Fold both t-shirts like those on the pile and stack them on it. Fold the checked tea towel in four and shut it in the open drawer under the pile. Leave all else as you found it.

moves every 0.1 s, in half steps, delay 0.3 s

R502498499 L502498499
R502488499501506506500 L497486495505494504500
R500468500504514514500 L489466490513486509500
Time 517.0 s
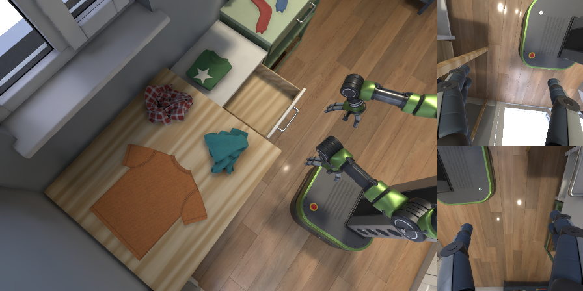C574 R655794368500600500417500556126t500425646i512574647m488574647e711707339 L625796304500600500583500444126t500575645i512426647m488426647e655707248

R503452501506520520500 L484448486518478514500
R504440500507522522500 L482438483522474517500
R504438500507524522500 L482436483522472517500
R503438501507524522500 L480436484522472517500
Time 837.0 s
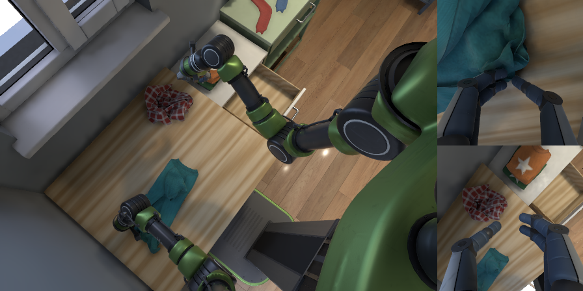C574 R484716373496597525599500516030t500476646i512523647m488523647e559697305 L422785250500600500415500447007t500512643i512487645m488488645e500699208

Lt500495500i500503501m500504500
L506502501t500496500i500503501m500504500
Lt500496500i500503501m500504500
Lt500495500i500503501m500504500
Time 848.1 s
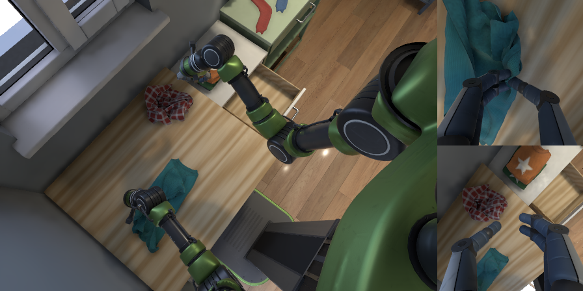C574 R484716373496597525599500516030t500476646i512523647m488523647e559697305 L430775264490598485406496533000t500505641i512493644m488494644e506700202

L508482502486498511500
L504490500
Lt500485492
hold
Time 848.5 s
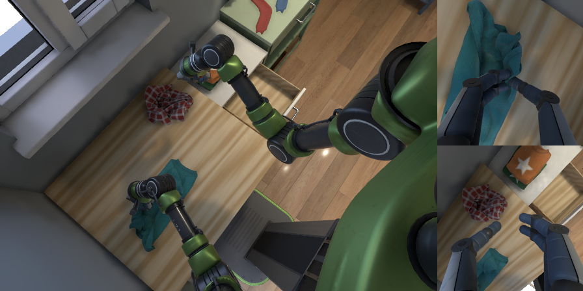C574 R484716373496597525599500516030t500476646i512523647m488523647e559697305 L431768265479593469406489532000t500505641i512493644m488494644e505700205

hold
hold
hold
L501500497
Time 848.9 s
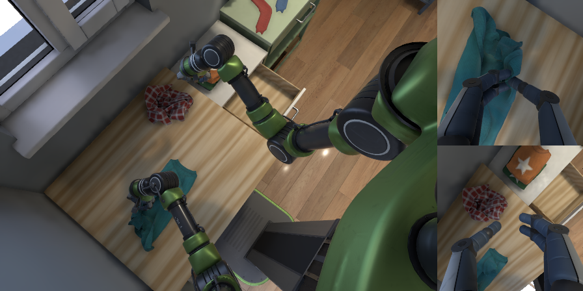C574 R484716373496597525599500516030t500476646i512523647m488523647e559697305 L431767265477591466406488532000t500505641i512493644m488494644e505700206

hold
hold
L502500499
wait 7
R483502485495498503500t500498500i500502500m500502500
R463506471489496505500t500489500i500510500m500510500
R446510458484496508500t500481500i500518500m500519500
R437514452481494507500t500475500i500525500m500525500
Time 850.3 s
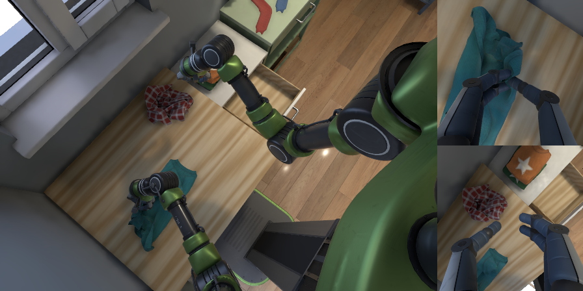C574 R484716373496597525599500516030t500476646i512523647m488523647e559697305 L431767265477591466406488532000t500505641i512493644m488494644e504700206

R433518445478494509500t500478500i500522500m500522500
R428522441476494510500i500515499m500515499
R426524438474494511500
R424528432474492511500
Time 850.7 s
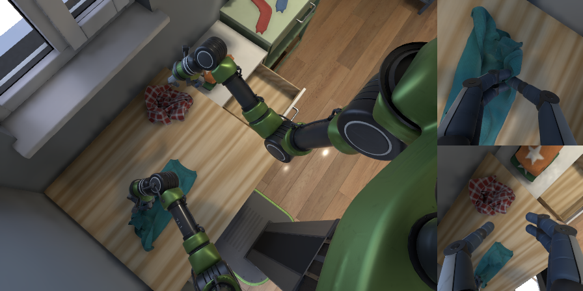C574 R476718367492598517598505518061t500460646i512538647m488538647e556697306 L431767265477591466406488532000t500505641i512493644m488494644e504700206

R422532428474492511500
R422534424472492513500
R422538421474492511500
R423540418475492509500
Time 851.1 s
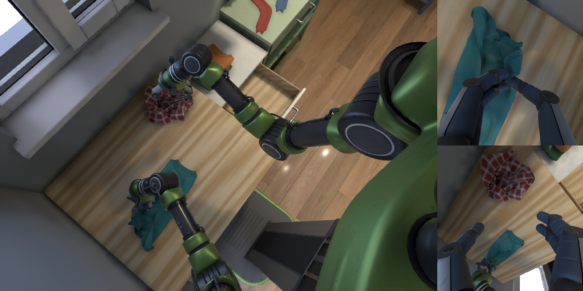C574 R462723357486599502597514521089t500446646i512553647m488553647e552695308 L431767265477591466406488532000t500505641i512493644m488494644e504700206

R425544417478492507500
R425548415480490506500
R426550416482490504500
R429552417482490502500
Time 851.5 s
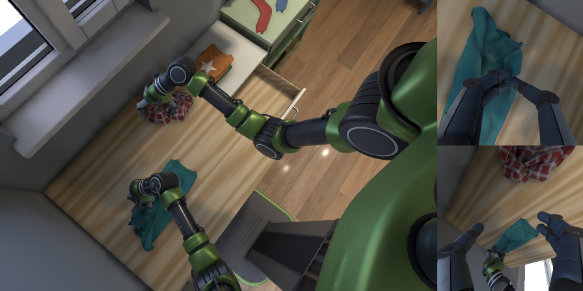C574 R450728345480597487595522522090t500446646i512553646m488553646e547694308 L431767265477591467406488532000t500505641i512493644m488494644e505700206

R433554419482490502500
R437554422483492503500
R442554426485492502500
R447552430486492504500
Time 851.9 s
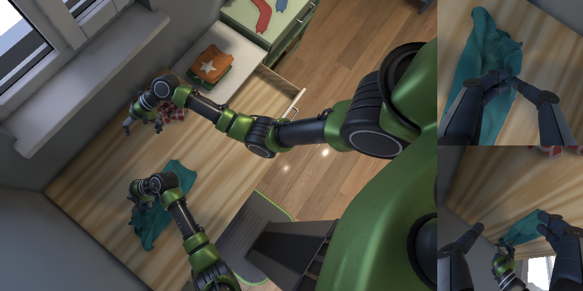C574 R434738328480594473593528525090t500446646i512553646m488553646e539691308 L431767265477591467406488532000t500505641i512493644m488494644e505700206

R453548433488494503500
R461542442489494502500
R476528461
hold
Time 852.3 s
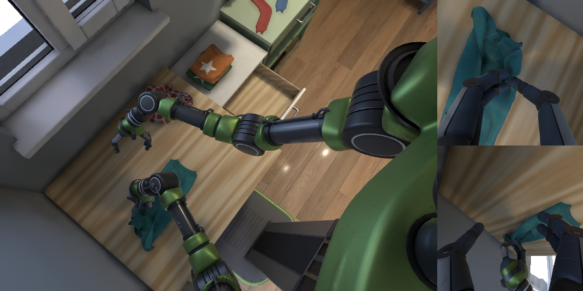C574 R423748315480591462591531527090t500446646i512553646m488553646e529686308 L431767265477591467406488532000t500505641i512493644m488494644e505700206

R500502496498500501500
hold
hold
hold
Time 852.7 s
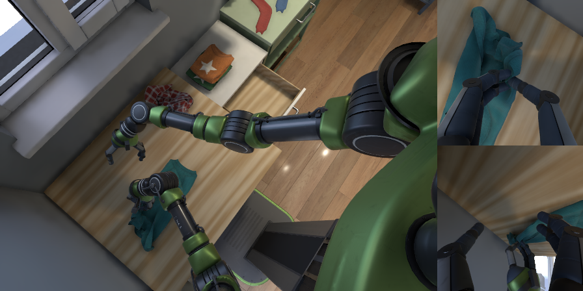C574 R417754307481589458590533528090t500446646i512553646m488553646e521681308 L431768265477591467406488532000t500505641i512493644m488494644e505700206

hold
hold
hold
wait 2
L500504500498500501500
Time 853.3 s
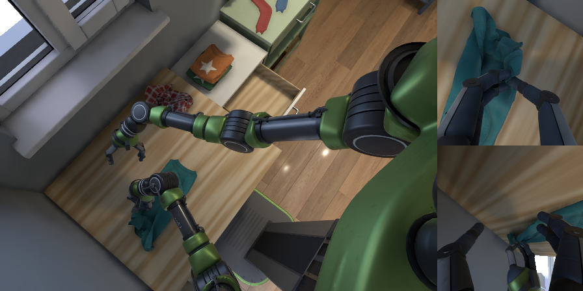C574 R417754307481588457590533528090t500446646i512553646m488553646e521681309 L431767265477591467406488532000t500505641i512493644m488494644e505700206

L500510500
L501516502497500502500
L501518502497500502500
L502520503497500502500
L505520504
L509522506
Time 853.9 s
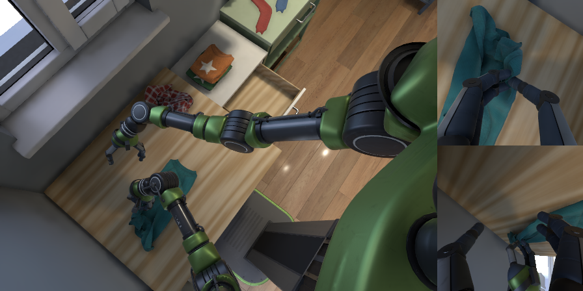C574 R417754307481588457590533528090t500446646i512553646m488553646e521681309 L431769265477591466406488532000t500505641i512493644m488494644e504700206

L513524506502500499500
L514524508
L516522507503500498500
L514520508505500497500
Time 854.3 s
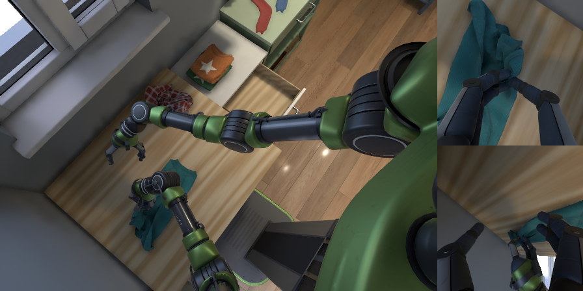C574 R417754307481588457590533528090t500446646i512553646m488553646e521681309 L432773266476590464406488532000t500505641i512493644m488494644e503700208

L513518506507500496500
L509516504507500496500
L508514502507500496500
L506512501507500496500
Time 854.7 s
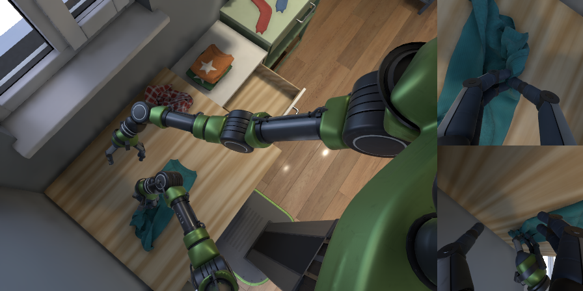C574 R417754307481588457590533528090t500446646i512553646m488553646e521681309 L434777267477591466406488532000t500505641i512493644m488494644e503700209

L506510501507500496500
hold
hold
L502500499
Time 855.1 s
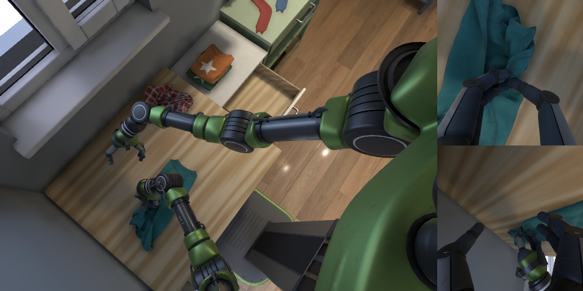C574 R417754307481588457590533528090t500446646i512553646m488553646e521681309 L435780268480593469406490531000t500505641i512493644m488494644e503700209

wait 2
Lt500488494i500512495m500511495
Lt500500499i500500499m500500499
Lt500514504i500487502m500487502
Lt500519504i500483502m500482502
Lt500520504i500482502m500482502
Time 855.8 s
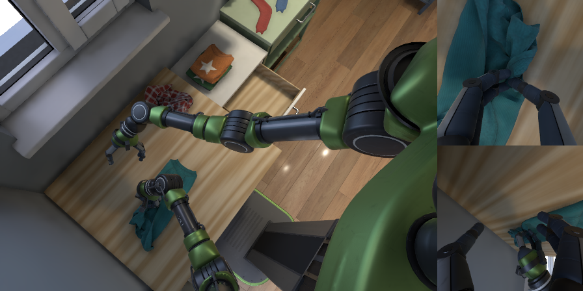C574 R417754307481588457590533528090t500446646i512553646m488553646e521681309 L435781268481594471405490531000t500505641i512493644m488494644e503700208

Lt500511502i500490501m500490501
Lt500504501i500496501
hold
Li500501500
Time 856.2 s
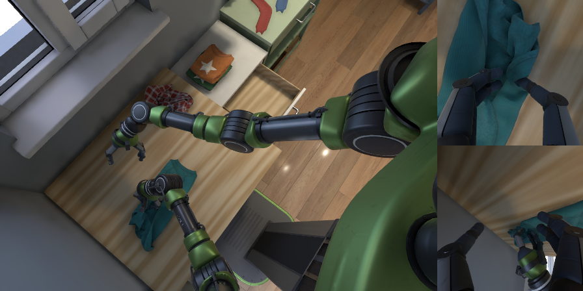C574 R417754307481588457590533528090t500446646i512553646m488553646e521681309 L435781268481594471405490531029t500524645i512477646m488477646e503700208

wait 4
L501498502
hold
hold
L502498499
hold
hold
L501478497508498497500t500504500i500496500m500496500
L498458497515494493500
L494444494520490490500
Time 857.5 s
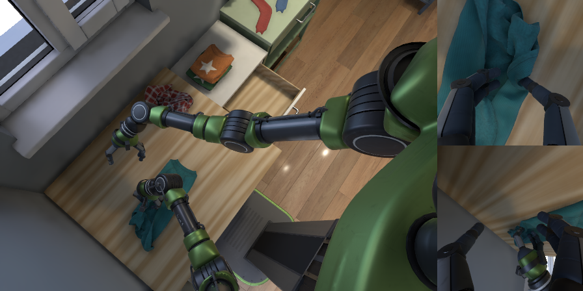C574 R417754307481588457590533528090t500446646i512553646m488553646e521681309 L435781268481594471405490531032t500525646i512476647m488476646e503700209

L489444493523488488500
L483452485524482490500
R502498499 L475462478524474490500
L467472466521470489500
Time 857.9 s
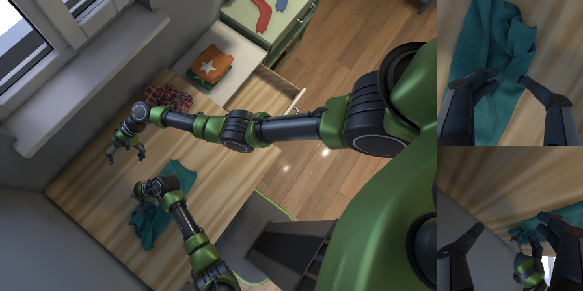C574 R417754307481588457590533528090t500446646i512553646m488553646e521681309 L435776268485596477404491528039t500529646i512473647m488472646e505700205

L460478459521470489500
L457484454518474491500
L460488454517478494500
L473494468510486496500
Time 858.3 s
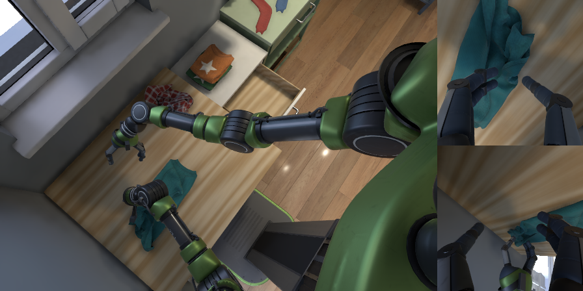C574 R417754307481588457590533528090t500446646i512553646m488553646e521681309 L431769265494599490401495513040t500529646i512472647m488472646e506700202

hold
L498498497500498500500
hold
hold
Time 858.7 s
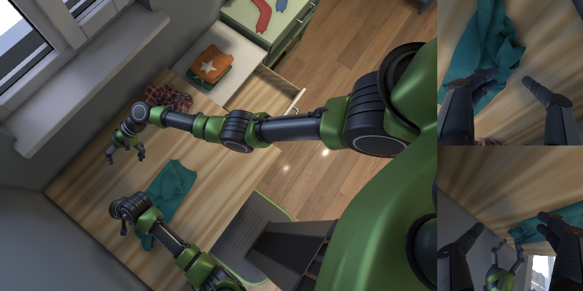C574 R417754307481588457590533528090t500446646i512553646m488553646e521681309 L424767258500600500400500499040t500529646i512472647m488472646e507700202

L496500500500490500500t500495500i500505500m500504500
L487504499500478500500
L481510500500468500500t500495500i500505500m500504500
L480518498500462500500t500499500i500501500m500501500
L483526499498458501500t500495499i500504499m500503500
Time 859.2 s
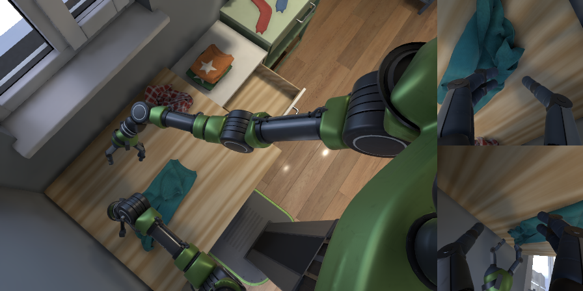C574 R417754307481588457590533528090t500446646i512553646m488553646e521681309 L423767257500600500400500497039t500529646i512473647m488472646e507700202

L487534499498456501500t500499500i500501500
L494542499501464502500t500496499i500503499
L500550500501474502500t500501500i500499500
L504556500500484500500
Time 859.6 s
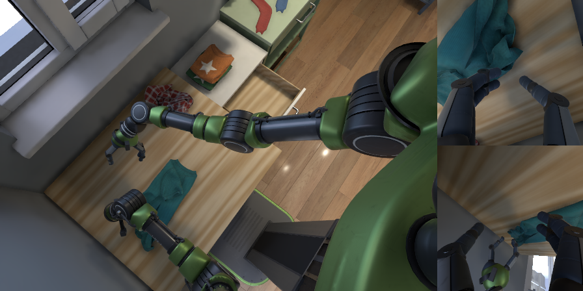C574 R417754307481588457590533528090t500446646i512553646m488553646e521681309 L420769257500600500402500479031t500524646i512477647m488476646e502700206

L504556500500490500500i500499500
L504540500
L503520501
hold
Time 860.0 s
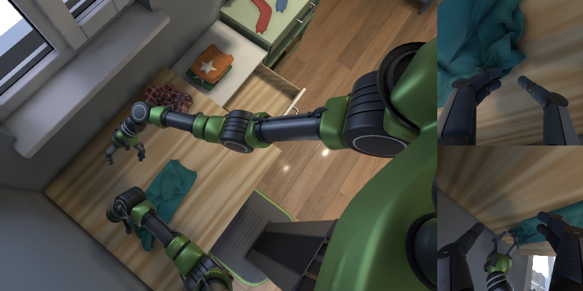C574 R417754307481588457590533528090t500446646i512553646m488553646e521681309 L419778257500600500409500458027t500522645i512478646m488478646e498699210

hold
Li500500501
hold
hold
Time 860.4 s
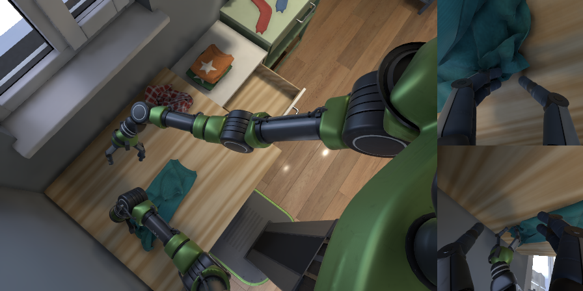C574 R417754307481588457590533528090t500446646i512553646m488553646e521681309 L419783257500600500410500456028t500523645i512478646m488478646e497699211

L502502499499500498500
L502504499501500497500
L502504499502500496500i500499500
L502502499504500495500
L500502500503500493500
L500504500503500493500i500498501m500500501
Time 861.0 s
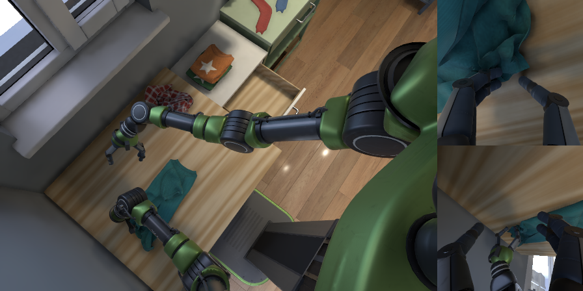C574 R417754307481588457590533528090t500446646i512553646m488553646e521681309 L419784257501600501410501457027t500523645i512479647m488478646e496699211

hold
hold
hold
L502502499i500497501
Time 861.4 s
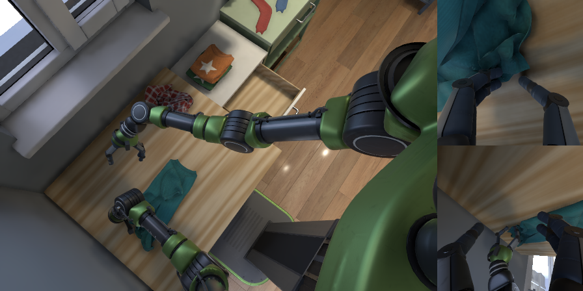C574 R417754307481588457590533528090t500446646i512553646m488553646e521681309 L419784257505600502410506457027t500523645i512479646m488478647e495699212

hold
L502504499
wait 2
Lm500500499
Li500497502
Li500498501m500501499
L504504500t500497499i500502500m500504499
L506504501t500498500m500502500
L508502502t500496499i500503500m500502500
Lt500490497i500508498m500507498
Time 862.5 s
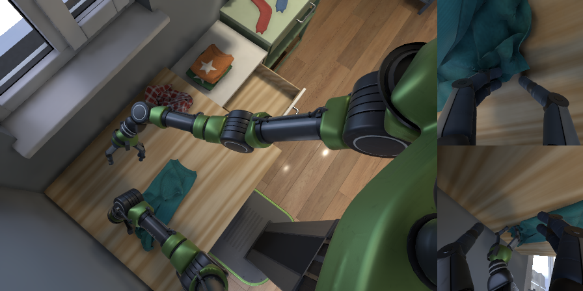C574 R417754307481588457590533528090t500446646i512553646m488553646e521681309 L419784257506600503410506457027t500523645i512479646m488479646e495699212

L506502501t500497501i500502501m500503501
L506502501t500498501i500502501m500503501
L507500503t500500502i500501502m500502501
L508500502t500497501m500504501
